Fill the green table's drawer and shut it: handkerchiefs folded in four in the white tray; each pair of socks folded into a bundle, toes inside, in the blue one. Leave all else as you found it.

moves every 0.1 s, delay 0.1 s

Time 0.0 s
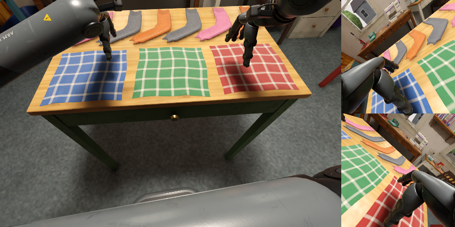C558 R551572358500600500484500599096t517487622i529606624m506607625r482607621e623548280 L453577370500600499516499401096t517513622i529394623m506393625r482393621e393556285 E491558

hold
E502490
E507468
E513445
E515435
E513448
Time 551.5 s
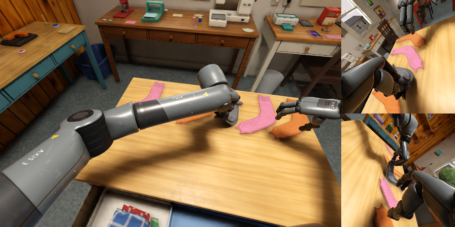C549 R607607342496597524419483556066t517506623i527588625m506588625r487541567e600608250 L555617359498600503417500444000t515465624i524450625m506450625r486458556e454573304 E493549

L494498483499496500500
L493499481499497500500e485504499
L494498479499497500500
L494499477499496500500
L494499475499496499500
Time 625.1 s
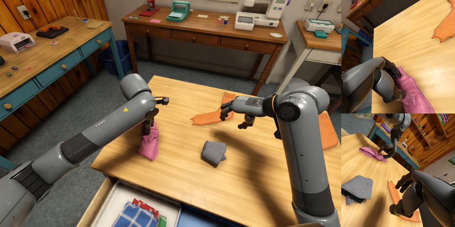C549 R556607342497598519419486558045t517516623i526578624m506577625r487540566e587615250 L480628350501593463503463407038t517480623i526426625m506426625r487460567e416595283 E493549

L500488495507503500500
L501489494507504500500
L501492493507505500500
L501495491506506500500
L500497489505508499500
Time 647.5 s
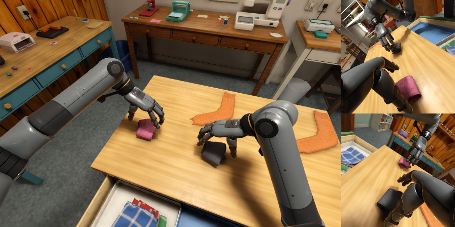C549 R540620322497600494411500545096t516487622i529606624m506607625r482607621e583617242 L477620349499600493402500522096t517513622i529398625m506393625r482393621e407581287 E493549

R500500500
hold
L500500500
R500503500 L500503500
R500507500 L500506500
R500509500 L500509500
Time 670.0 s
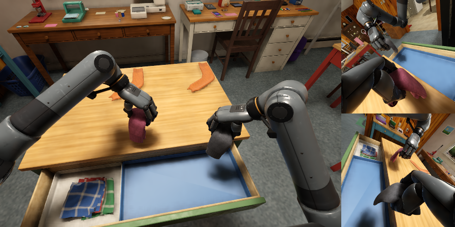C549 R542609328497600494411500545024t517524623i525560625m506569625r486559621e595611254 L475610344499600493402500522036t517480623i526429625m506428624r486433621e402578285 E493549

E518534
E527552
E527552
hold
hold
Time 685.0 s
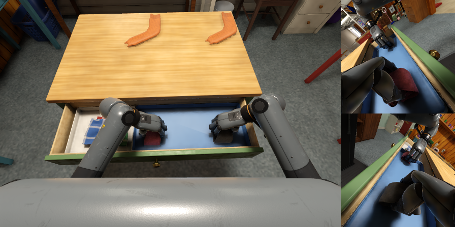C562 R554655315500600496400500502027t517523624i525562625m506571625r486561621e595608233 L484656312501600496401500489039t517482624i526427625m506426625r486431622e428616233 E500562

Rt500470499i503535499m500527500r497536499 Lt500525499i503473499m500474500r497472499
Ri502525496m500521498r498525497 Lt500518498r498479498
Rr499514497 Lr499487498
Rt500496499 Lm500498499
hold
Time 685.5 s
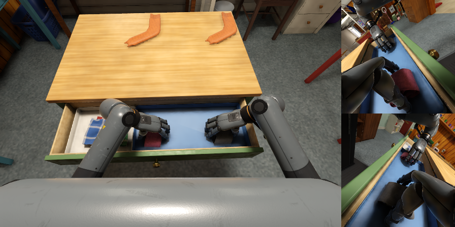C562 R554655315500600496400500502096t517490623i529603625m506603625r482604621e595608233 L484656311501600496401500489095t517509623i529397625m506398625r482398621e428616232 E500562

hold
hold
hold
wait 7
R500494500 L500494500
R500488500 L500488500
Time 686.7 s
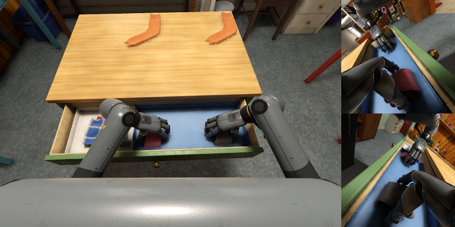C562 R554654315500600496400500502096t517490623i529603624m506604625r482604621e595608233 L484656311501600496401500489096t517510623i529397625m506397624r482397621e428616232 E500562

R500484501 L500484501e503501501
R500482502 L500482501
R500479502 L500479502
R500478503 L500478502
R499477503e500501507 L500477502
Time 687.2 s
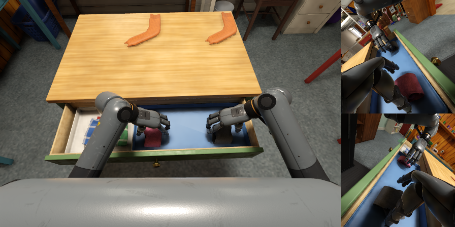C562 R554644316500600497400500502096t517490623i529603624m506604625r482604621e597607234 L484645312501600496401500488096t517510623i529397625m506397624r482397621e429617235 E500562

R499476504 L500476503
R499476505 L500476505500500500500
R500476507 L500476507
R500477509 L500477509e505502516
R499477511 L500477510e506501518
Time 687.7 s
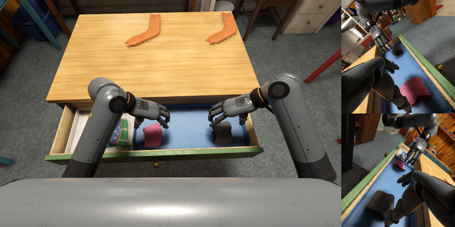C562 R554631319500600497400500502096t517490623i529603624m506604625r482604621e598607240 L484633315501600497401500488096t517510623i529397625m506397624r482397621e430617242 E500562

R499478512e508494519 L499478511e505501520
R500480512e514490519 L499480512e502500521
R500482512e511491518 L500482512e495498522
R499483512e505494517 L500484511e488495522
R499485510e505494515 L499486510e487494519
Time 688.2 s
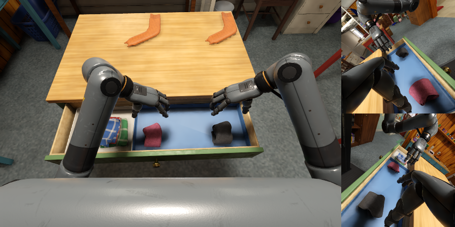C562 R553621325500600496400500502096t517490623i529603624m506604625r482604621e602604250 L484622321501600496401500489096t517510623i529397625m506397624r482397621e428616253 E500562

R499488509e507493512 L499488508e490495516
R500493505 L500493505
hold
hold
hold
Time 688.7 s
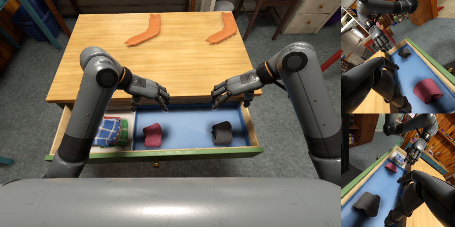C562 R553618327500600496400500503096t517490623i529603624m506604625r482604621e604602254 L484619324501600496401500489096t517510623i529397625m506397624r482397621e426615258 E500562

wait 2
B501500497
B505500488
B510500474
B515499459
R501501501 B520499447
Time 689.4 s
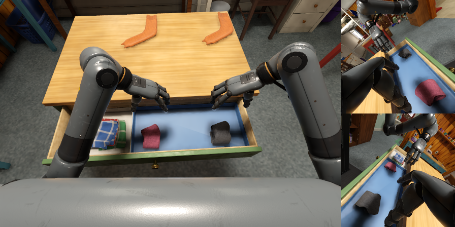C562 R554618327500600496400501503096t517490623i529603624m506604625r482604621e605602253 L484619324501600496401500488096t517510623i529397625m506397624r482397621e427615260 E500562

R502501500 B524499439
L501500501 B526498433
B528498426
B530498424
R501500500 B530498426
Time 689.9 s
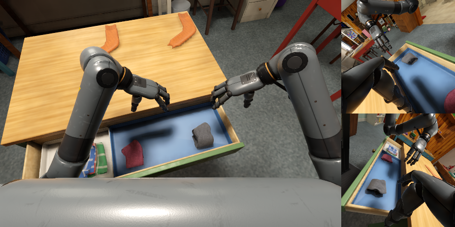C562 R554618327500600496400500503096t517490623i529603624m506604625r482604621e605602252 L484619324501600496401500489096t517510623i529397625m506397624r482397621e427615262 E500562

L501500500 B528498428
B527498432
B524498440
B519499451
L499500499 B515499464
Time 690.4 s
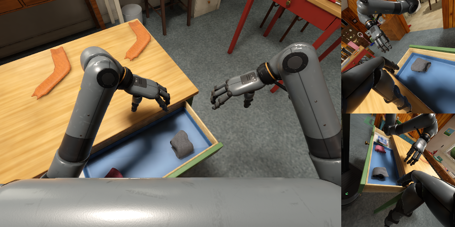C562 R554618327500600496400500503096t517490623i529603624m506604625r482604621e604602252 L484619324501600496401500489096t517510623i529397625m506397624r482397621e426615260 E500562

R498499499 B510499476
L498499499 B505500489
B502500502
B503500514
B507500526
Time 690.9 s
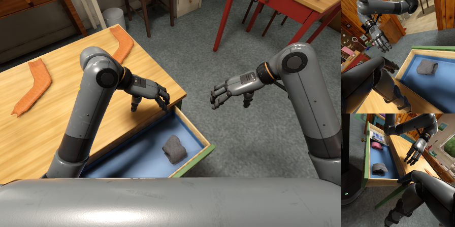C562 R553618327500600496400500503096t517490623i529603624m506604625r482604621e604602253 L484619324501600496401500489096t517510623i529397625m506397624r482397621e426615258 E500562

R499500501 L499501501 B510500537
R498501502 B513500547
L498500500 B516500556
B518501565
L499500500500499500500 B520501572
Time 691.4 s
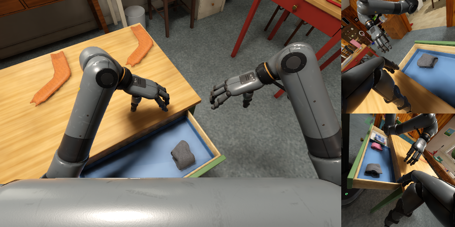C562 R553618327500600496400500503096t517490623i529603624m506604625r482604621e603602257 L483619324501600496401500488096t517510623i529397625m506397624r482397621e425615257 E500562

R499500501 B522501577
R499500501500499500500 B523501580
B523502584
B523502584
B523502581
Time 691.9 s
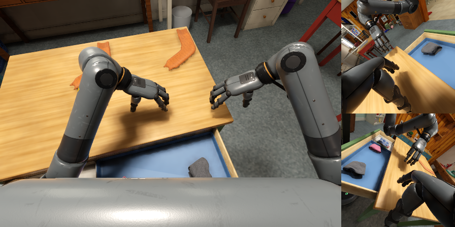C562 R553618327500600496400500502096t517490623i529603624m506604625r482604621e603602258 L483619324501600496401500488096t517510623i529397625m506397624r482397621e425615256 E500562

B522502577
B521502573
B519501565
B516501556
R501499499 B513501547
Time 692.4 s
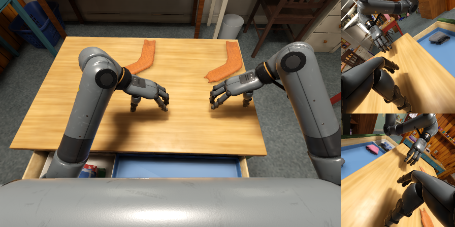C562 R553618327500600496400500502096t517490623i529603624m506604625r482604621e604602254 L483619324501600496401500488096t517510623i529397625m506397624r482397621e426615257 E500562

L501500499 B511501538
B508501526
B505500514
R501500499500501500500 L501499499500501500500
L501499499
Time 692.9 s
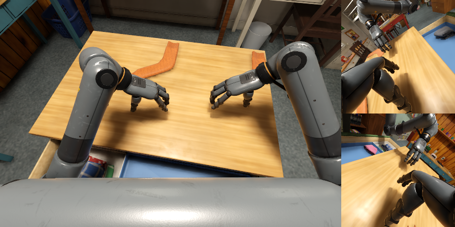C562 R553618327500600496400500502096t517490623i529603624m506604625r482604621e604602254 L484619324501600496401500488096t517510623i529397625m506397624r482397621e426615257 E500562

hold
hold
R500500500
hold
hold
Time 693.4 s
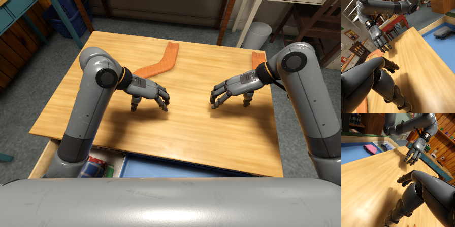C562 R553618327500600496400500502096t517490623i529603624m506604625r482604621e604602254 L484619324501600496401500489096t517510623i529397625m506397624r482397621e426615257 E500562

hold
Li500499500m500499500r500504501
Lt500502499i500498499m500498500r502525498
Lt500503499i500497499m500497500r505556476
Lm500496500r504554456
Lr502532452
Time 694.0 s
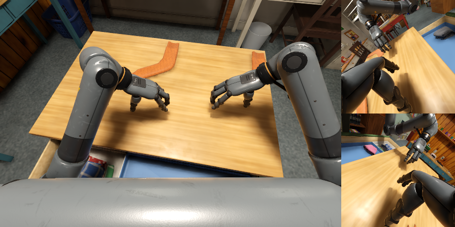C562 R553618327500600496400500502096t517490623i529603624m506604625r482604621e604602254 L484619324501600496401500488096t516512622i529396624m506394625r487451599e426615258 E500562

Li500498499r500510471
hold
Lr500501494
Lr500500496
hold
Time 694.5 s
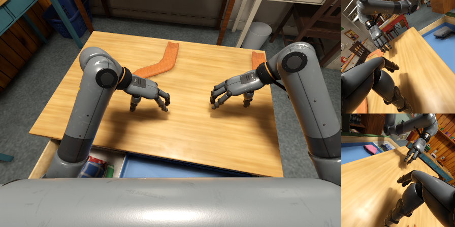C562 R553618327500600496400500502096t517490623i529603624m506604625r482604621e604602254 L484619324501600496401500489096t516513622i529398625m506393625r487460567e426615258 E500562

Ri500501500r500498501
Rt500499500i500502500m500501500r502479500
Rt500498499i500502499m500502500r504449485
Rt500498499i500502499m500503500r504442460
Rr502460448
hold
